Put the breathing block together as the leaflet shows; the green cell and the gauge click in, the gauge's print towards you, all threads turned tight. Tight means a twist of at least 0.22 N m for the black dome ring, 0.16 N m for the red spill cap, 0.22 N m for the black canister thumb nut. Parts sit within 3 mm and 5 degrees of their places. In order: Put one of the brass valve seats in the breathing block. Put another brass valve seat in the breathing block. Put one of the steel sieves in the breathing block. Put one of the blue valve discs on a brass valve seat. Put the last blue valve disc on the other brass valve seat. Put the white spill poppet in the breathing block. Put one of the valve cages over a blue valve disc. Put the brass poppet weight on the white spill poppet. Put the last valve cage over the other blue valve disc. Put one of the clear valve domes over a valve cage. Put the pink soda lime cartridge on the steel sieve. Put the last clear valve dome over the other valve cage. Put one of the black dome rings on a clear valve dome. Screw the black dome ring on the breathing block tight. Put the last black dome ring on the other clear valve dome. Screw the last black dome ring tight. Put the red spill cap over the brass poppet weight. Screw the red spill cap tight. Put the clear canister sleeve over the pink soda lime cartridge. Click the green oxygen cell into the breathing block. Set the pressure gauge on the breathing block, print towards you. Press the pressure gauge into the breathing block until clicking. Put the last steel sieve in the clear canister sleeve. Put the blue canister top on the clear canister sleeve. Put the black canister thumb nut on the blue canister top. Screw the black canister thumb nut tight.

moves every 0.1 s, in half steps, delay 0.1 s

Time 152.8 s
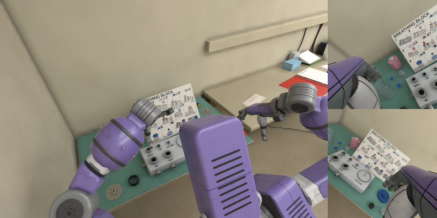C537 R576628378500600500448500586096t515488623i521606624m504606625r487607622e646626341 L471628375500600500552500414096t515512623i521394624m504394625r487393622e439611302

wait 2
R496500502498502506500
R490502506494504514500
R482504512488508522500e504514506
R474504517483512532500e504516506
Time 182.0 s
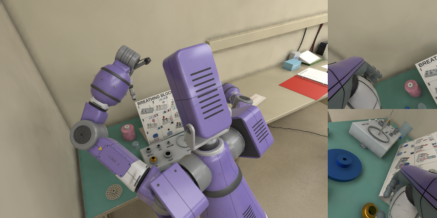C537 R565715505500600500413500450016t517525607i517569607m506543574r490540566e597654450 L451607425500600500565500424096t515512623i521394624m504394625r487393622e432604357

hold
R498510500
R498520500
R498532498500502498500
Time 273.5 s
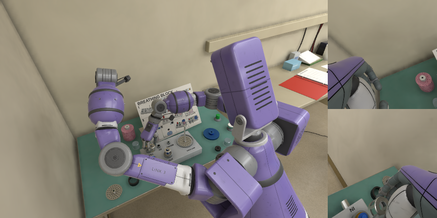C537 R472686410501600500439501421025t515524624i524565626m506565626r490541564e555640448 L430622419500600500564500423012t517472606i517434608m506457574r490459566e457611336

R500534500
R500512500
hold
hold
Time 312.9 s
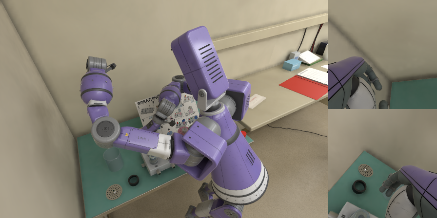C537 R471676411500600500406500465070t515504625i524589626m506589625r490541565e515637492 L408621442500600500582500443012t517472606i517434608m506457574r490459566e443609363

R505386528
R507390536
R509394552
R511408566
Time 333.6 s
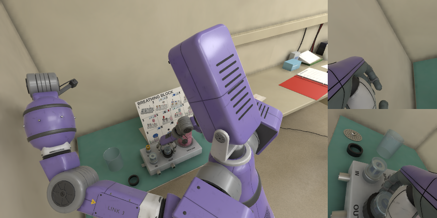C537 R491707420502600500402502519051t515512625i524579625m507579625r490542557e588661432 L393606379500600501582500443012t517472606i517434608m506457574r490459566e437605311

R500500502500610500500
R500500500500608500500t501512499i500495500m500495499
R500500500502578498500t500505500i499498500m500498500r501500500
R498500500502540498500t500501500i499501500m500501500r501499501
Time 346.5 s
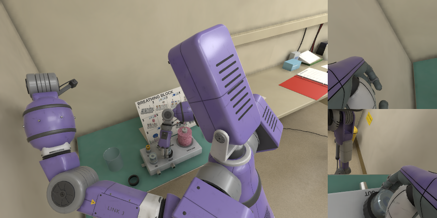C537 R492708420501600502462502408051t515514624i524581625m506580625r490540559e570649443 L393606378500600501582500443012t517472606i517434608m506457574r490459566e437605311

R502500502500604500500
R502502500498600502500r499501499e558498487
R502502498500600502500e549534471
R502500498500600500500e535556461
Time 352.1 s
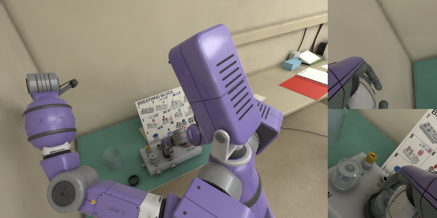C537 R491708420500600498449502586052t514513625i524580625m506580625r490543556e577673425 L394606379500600501582500443012t517472606i517434608m506457574r490459566e437605311

R498500500502510498500t501499500i500502500m500501500r500499500
R500500500500494498500t501499500i500502500m500502500
R502502498500462498500t501499500i500503500m500503500
R500502498500426498500t501496500i500505500m500505500
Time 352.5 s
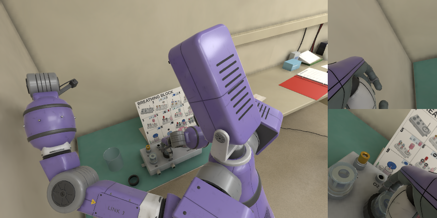C537 R491708420500600499455501589056t514510625i524582625m506582625r490542556e572677421 L393606379500600501582500443012t517472606i517434608m506457574r490459566e437605311

R502502500500402500500r500499505
R502500500498396500500m500503500r500498506
R502500500498394500500r500498506
R502500500498396500500r500499505
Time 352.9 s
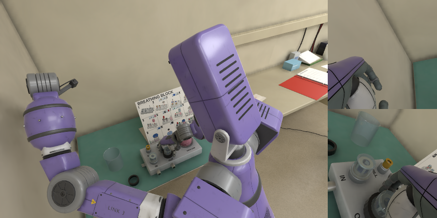C537 R492708420502600500409502542064t514507625i524586625m506586625r490541561e584664431 L394606379500600501582500443012t517472606i517434608m506457574r490459566e437605311

R502500502498398500500r500500504
R500498502498402502500e491440536
R498498504498406502500
R498500504498406500500
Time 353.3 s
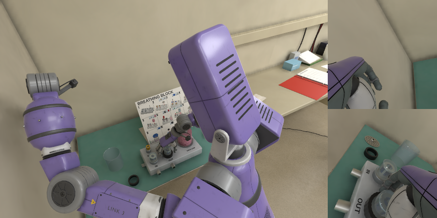C537 R492708420502600501403502474065t514506625i524586625m506587625r490540566e587650439 L393606379500600500582500443012t517472606i517434608m506457574r490459566e437605311

R498500502498402500500
R500500498498398500500
R500498498498398500500
R498498500500396500500
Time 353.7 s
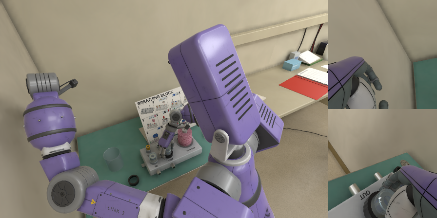C537 R492708420501600501442501418065t514506625i524586625m506587625r490540566e577650442 L393606379500600500582500443012t517472606i517434608m506457574r490459566e437605311

R498500500500396500500
R498500500500394500500e404502496
R500500500500412500500t501504500i500494500m500495500
R500500502502440498500
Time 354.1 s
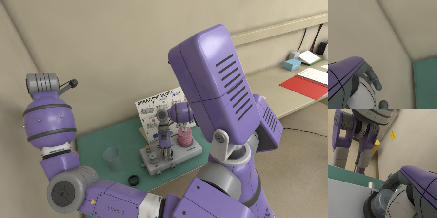C537 R491708420499600500511501401065t515507625i524586625m506586625r490540566e559653441 L393606379500600500582500443012t517472606i517434608m506457574r490459566e437605311

R500500500502468498500t500504500i500495500m500495500
Rt500504500i500500501m500495500
Rt500504500i500501500m500501500
Rt500504500m500501500
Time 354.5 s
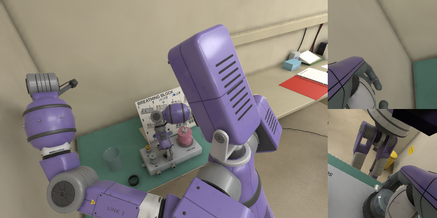C537 R491708420499600501531501405055t515512625i524583626m506582626r490540566e552652440 L393606378500600501582500443012t517472606i517434608m506457574r490459566e437605311

R500502502t500499500m500499500
R500502502500516500500t500506499i500496500m500494499
R502502500500550500500t501517498i499491500m500489498r500500497e544494509
R502500502500582500500t502527495i499486499m500485497
R502500502500594500500t502528494i499487498r500500497
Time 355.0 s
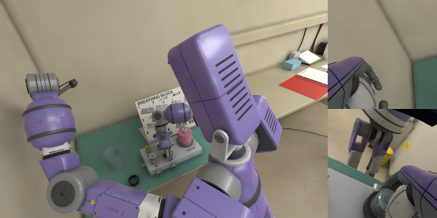C537 R491708420500600501517501401052t515514624i524582625m506581625r490540565e555652441 L393606378500600501582500443012t517472606i517434608m506457574r490459566e437605311

R500500502500596500500t503529493i499485498m499483496r500500497
R500500502500596500500i498485498
R500500502500598502500r500500497
R502500502502596502500r500501497
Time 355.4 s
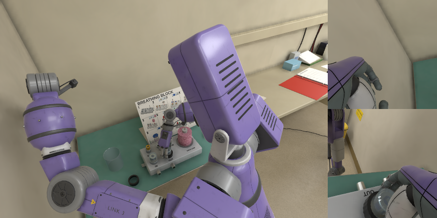C537 R491708420501600501452502412050t515516624i524581625m506581625r490540561e572650442 L393606379500600501582500443012t517472606i517434608m506457574r490459566e437605311

R500500500500586500500
R500500500498564500500
R500500500500546500500r500501498
R500500502500538500500
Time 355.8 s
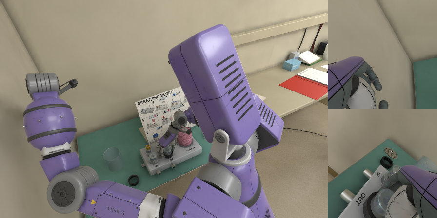C537 R492708420501600501412501453050t516515624i524581625m506580625r490541558e583647442 L394606378500600501582500443012t517472606i517434608m506457574r490459566e437605311

R500500500500536500500
R500500500500536500500
R500500500500536500500e506502498
R500500500500538500500
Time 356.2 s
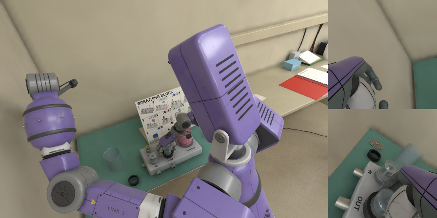C537 R492708420501600500403501477050t516515624i524581625m506580625r490542556e586647441 L393606379500600501582500443012t517472606i517434608m506457574r490459566e437605311

R500500500500536500500
R500500500500538500500
R500500502500538500500
R500500502500538500500
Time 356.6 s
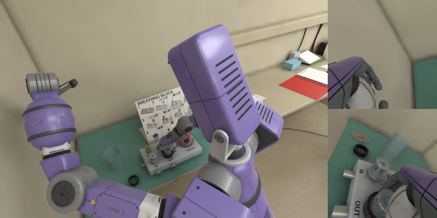C537 R492708420501600500400501503050t515515624i524580625m506580625r490542556e587649440 L393606378500600501582500443012t517472606i517434608m506457574r490459566e437605311

R500500502500538500500t501529493m501485496r500501499
R498500502500536500500
R500500500500536500500
R500500502502538498500
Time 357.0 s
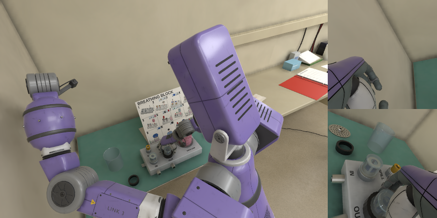C537 R492708420501600499404501529050t514515624i524580625m507580625r490543555e586654438 L393606378500600501582500443012t517472606i517434608m506457574r490459566e437605311

R500500502502538498500
R500500502500538500500
R500500502500538500500t507530493
R502500504500538498500
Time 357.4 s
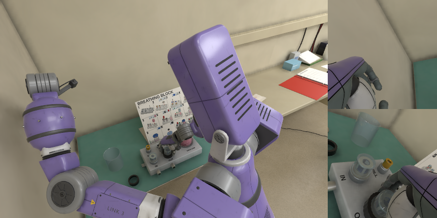C537 R492708420501600499415501552050t510515624i525579625m508580625r490543555e584660435 L393606378500600501582500443012t517472606i517434608m506457574r490459566e436605311

R502500504500534498500
R502500504502526498500t511530493m498484496
R500500500500494500500
Rt513530493i496487498
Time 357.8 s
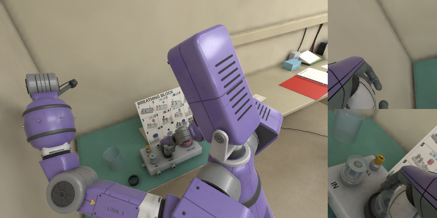C537 R492708419501600499428501569049t509515624i526579625m508580625r490543555e580666431 L393606378500600501582500443012t517472606i517434608m506457574r490459566e436605311

hold
hold
R500500500t512530493
Rt508520497i498491499m499490498
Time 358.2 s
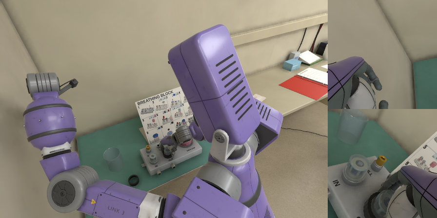C537 R492708420501600499423501564050t512515624i525579625m507580625r490543555e581664432 L393606379500600501582500443012t517472606i517434608m506457574r490459566e437605311

Rt502505500i500498500m500498500
Rt500499500i500501500m500501500
Rt500499500i500501500m500501500
Rt501499500i500502500m500502500
Rt501498500i500503500m500502500
R500500500500500500500t502493500i499507500m500506500r500499503
Rt502491500i499508500m500508500r500498506
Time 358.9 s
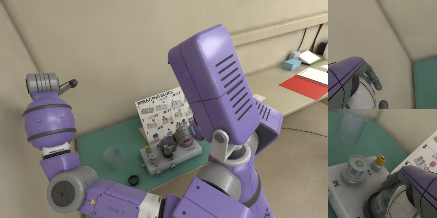C537 R492708420501600499424501565056t512512624i525582626m507583625r490543555e581664432 L393606379500600501582500443012t517472606i517434608m506457574r490459566e436605311

Rt502494500i499505500m500505500r500497507
Rr500498506
R500494500t501500500r500500504
R500474500r500500503
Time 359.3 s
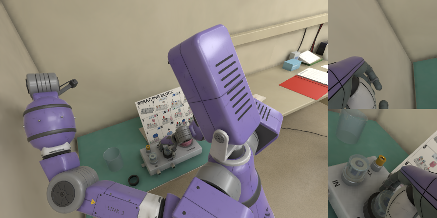C537 R492708420501600499424501564070t514504624i524589626m507589625r490540563e581664432 L393606379500600501582500443012t517472606i517434608m506457574r490459566e436605311

R498448498500498500500t501499500i499501500m499501500
R488424492500492500500
R470418481500486500500m500501500
R441440463500482500500
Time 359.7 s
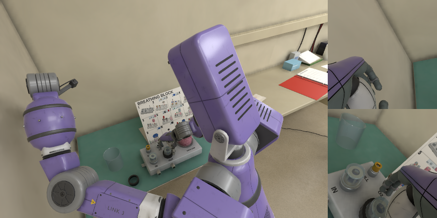C537 R491699419501600499422501563072t515503624i523590626m506590625r490540566e579662434 L393606379500600501582500443012t517472606i517434608m506457574r490459566e436605311

R421476448500480500500e400524488
R411508440500480500500e400530476
R409526438502480500500e407530468
R409534438502480500500e415526462
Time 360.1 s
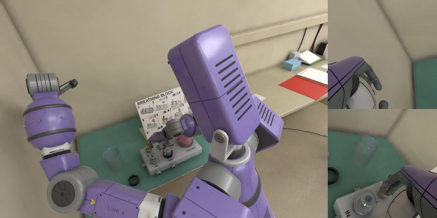C537 R477692409501600499415502552072t515503624i523590626m507590625r490540566e561666432 L393606379500600500582500443012t517472606i517434608m506457574r490459566e436605311

R407536438500478502500
R407538438500478502500
R411540440500480502500
R417542444500482502500
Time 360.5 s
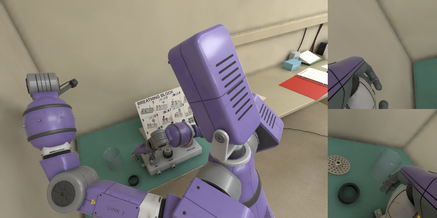C537 R458699397501600500408501539072t515503624i523590626m507590625r490540566e544671424 L393606379500600500582500443012t517472606i517434608m506457574r490459566e437605311

R431548453500482502500
R459550473500486502500
R484544490500492502500
R498528500
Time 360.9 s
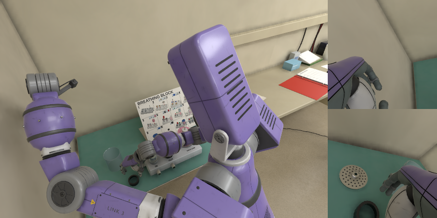C537 R444708387501600501404501527072t515503624i523590626m507590625r490540566e533673416 L393606378500600500582500443012t517472606i517434608m506457574r490459566e437605311

hold
R502502502
hold
R500504500
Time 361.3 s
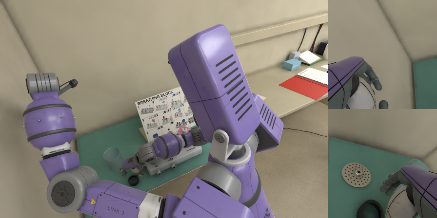C537 R444712387501600500403501526072t515503624i523590626m507590625r490540566e534674415 L393606379500600501582500443012t517472606i517434608m506457574r490459566e437605311

R500514502
R500524504500498500500
R500534504e508504502
R500538504e508504500
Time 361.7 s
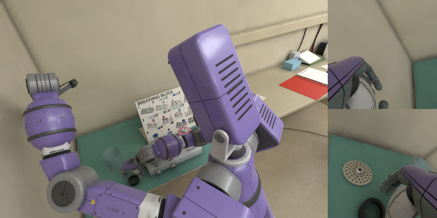C537 R444715388501600500403501525072t515503624i523590626m507590625r490540566e535674415 L393606379500600501582500443012t517472606i517434608m506457574r490459566e437605311

R500536502
R500528500498500502500
R500516498
hold
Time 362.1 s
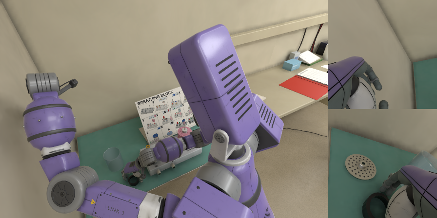C537 R444722388500600500403500525072t515503624i523590626m507590625r490540566e536675414 L393606379500600501582500443012t517472606i517434608m506457574r490459566e437605311

hold
Rt500504500i500497500m500496500
Rt500505500i500496500m500495500
Rt500505500m500495500
Rt500505500i500496500m500495500
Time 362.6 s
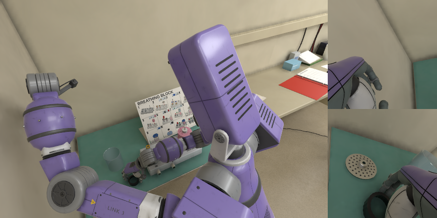C537 R444722388500600500403500525065t515507624i523587626m507586625r490540566e537676414 L393606379500600501582500443012t517472606i517434608m506457574r490459566e437605311

Rt500505500i500496500m500495500
Rt500504500i500496500m500495500
Rt500504500i500496500m500495500
Rt500499500i500496500m500499500
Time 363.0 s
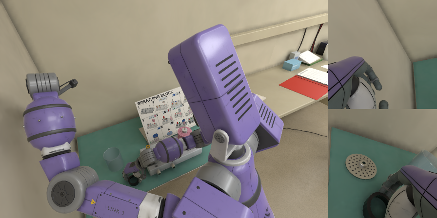C537 R444722388500600500403500525055t515511624i523582626m506581626r490540566e537676414 L393606379500600501582500443012t517472606i517434608m506457574r490459566e437605311

Ri500495500
Rt500501500i501500500m500499500
Rt500507500i500499500m500497499
Rt501513499i500497499m500494498r500500497
R500494500t501514498i499494499m500493498
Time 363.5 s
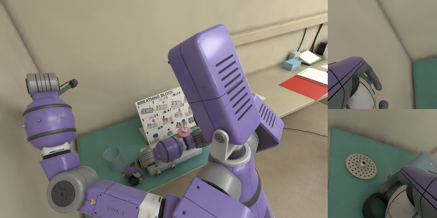C537 R444722388500600500403500525053t515512624i524580626m506580625r490540566e537676414 L393606379500600501582500443012t517472606i517434608m506457574r490459566e437605311

R500474500500496500500t501513499r500500497
R502448502500492500500t500513499i499493500m500492499r500500497
R508422508500486500500
R516406516500482500500r500500497
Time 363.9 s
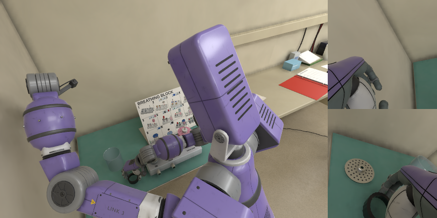C537 R444715388500600500402500521052t515513624i523579626m506579625r490540561e536674416 L393606379500600501582500443012t517472606i517434608m506457574r490459566e437605311

R533402527500480500500
R549412539500480498500t501514498i500494499r500501497e533454563
R567430553500480498500
R577452562500478498500
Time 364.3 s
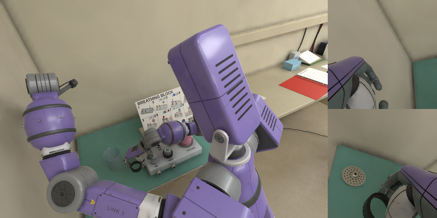C537 R452696394500600500400500508052t515512624i524579626m507579625r490541558e540667426 L393606379500600501582500443012t517472606i517434608m506457574r490459566e437605311

R583472566500478498500r500501499
R577486560500482500500
R563496549498486500500
R543500533498490498500r500501499
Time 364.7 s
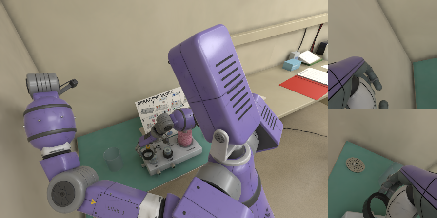C537 R467691407499600500400499494052t515512624i524579625m507579625r490542557e557659437 L394606379500600501582500443012t517472606i517434608m506457574r490459566e437605311

R522500518
hold
R500502500500500500500
hold
hold
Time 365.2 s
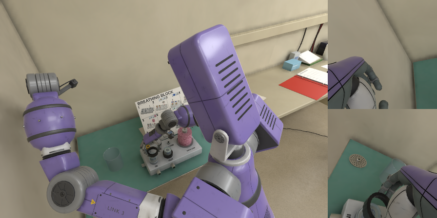C537 R472691410500600500400500490052t515512624i524579625m507579625r490543556e564656440 L393606379500600501582500443012t517472606i517434608m506457574r490459566e437605311

R498508502
R496518502502500500500
R496526500
R498526498502500500500
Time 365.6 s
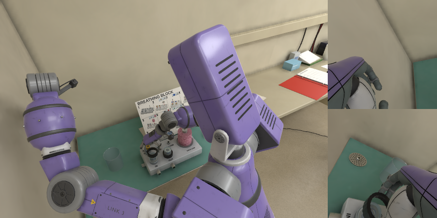C537 R471693410500600500400500491052t515512624i524579625m507579625r490543556e564656439 L393606379500600501582500443012t517472606i517434608m506457574r490459566e437605311

R498526500
R500526500
R500526500
R500524500
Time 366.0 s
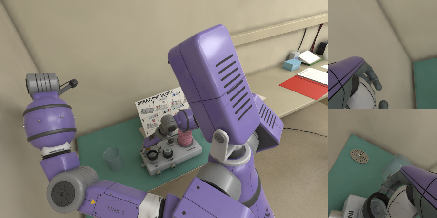C537 R471699410500600501400500491052t515512624i524579625m507579625r490543556e565658438 L393606379500600501582500443012t517472606i517434608m506457574r490459566e437605311

R500526502
R502530502
R502530500
R502524500
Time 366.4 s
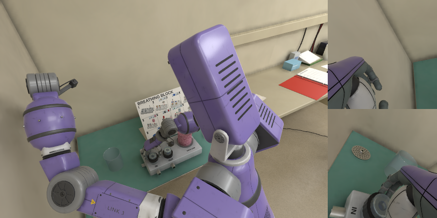C537 R471705410500600501400500491052t515512624i524579625m507579625r490543556e566660437 L393606379500600501582500443012t517472606i517434608m506457574r490459566e437605311

R500516500
hold
hold
hold
R500502500e496486510
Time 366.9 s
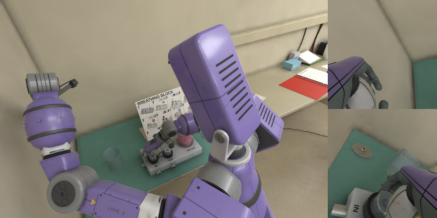C537 R471707410500600501400500491052t515512624i524579625m507579625r490543556e566661436 L394606378500600501582500443012t517472606i517434608m506457574r490459566e437605311

Re492468522
Re489456528
Re489454526
Re486452524
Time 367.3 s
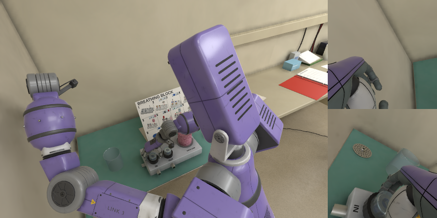C537 R471707410500600501400500491052t515512624i524579625m507579625r490543556e565656440 L393606379500600500582500443012t517472606i517434608m506457574r490459566e436605311

Re486454520
Re484454520
Re486462516
hold
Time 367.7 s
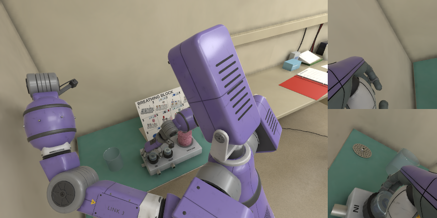C537 R471707410500600501400500491052t515512624i524579625m507579625r490543556e562647444 L393606379500600501582500443012t517472606i517434608m506457574r490459566e437605311

hold
hold
hold
R500504500500542498500
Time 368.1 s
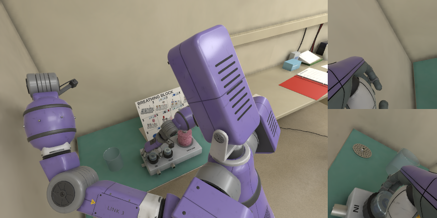C537 R471707410500600501400500491052t515512624i524579625m507579625r490543556e561644445 L393606379500600501582500443012t517472606i517434608m506457574r490459566e436605311

R500504500500586498500
R500502502500610500500e459560467
R498502502500618500500t503514499i498494500
R498502502502618500500
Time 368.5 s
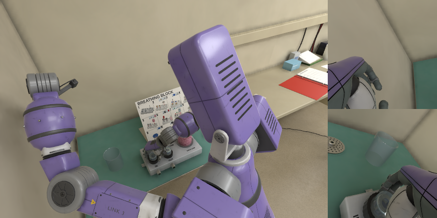C537 R471707410501600500411501545052t515512624i524579625m507579625r490543556e558652442 L394606378500600501582500443012t517472606i517434608m506457574r490459566e436605311

R498502502502614500500t502512499i499496499m500495499e419558442
R500502500502578500500t500505500i500499500m500499500
R498502500502540500500t500501500i501501500m500501500
R498502500500512498500t501500500i501502500m500502500
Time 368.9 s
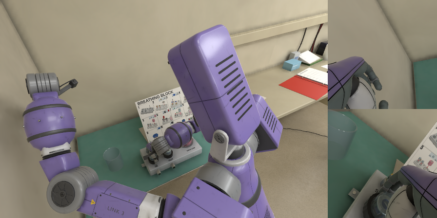C537 R471707410501600500457500590053t514511624i523579625m506579625r490543556e544662432 L393606378500600501582500443012t517472606i517434608m506457574r490459566e436605311

R500502500500492498500t501499500i501502500m500502500
R500500502500454500500t501498500i500503500m500503500
R500500500500414500500t501496500i500506500m500506500r500500501e561456549
R502500500500392500500t500496500i500506500m500506500r500499505
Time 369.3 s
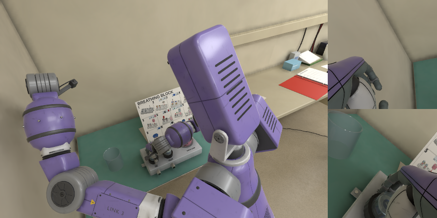C537 R471707411501600500442501581059t515508624i524582625m507582625r490543556e545662433 L393606378500600501582500443012t517472606i517434608m506457574r490459566e436605311

R502500500498384500500t500498500
R502500500498382500500t499500500r500499505e563432543
R502498500498384500500t500501500r500499505
R500498500498398502500r500499505e513432528
